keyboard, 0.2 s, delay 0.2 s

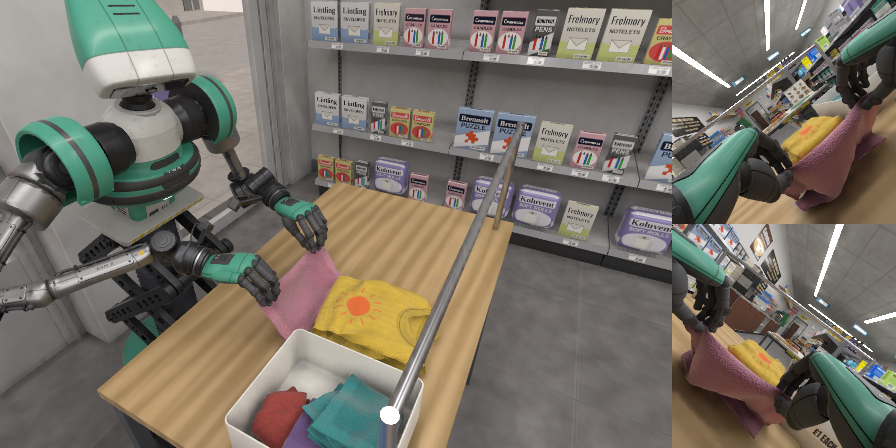R -144 562 605, 57 81 -12, 80 -58 -17, 4, tips 16 40 122, 20 59 125, 4 59 125, -13 55 122, -27 57 109. L -68 562 760, 41 82 -40, -60 57 56, 0, tips 15 -43 122, 21 -59 125, 4 -58 125, -12 -54 121, -27 -56 109. Base. Camera 666, -1 55 84, 100 2 0

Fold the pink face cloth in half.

R> d3 r12 w1 k1 e1 l1 x4 L> d3 r12 w1 l1 x1
